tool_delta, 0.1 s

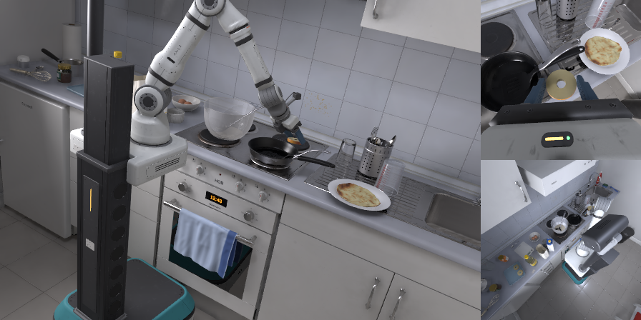R 306 592 1542, 60 75 30, 56 -11 -82, 62. Base. Camera 771, 7 42 90, 99 -16 0

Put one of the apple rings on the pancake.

R497552522498501503495 B500500500
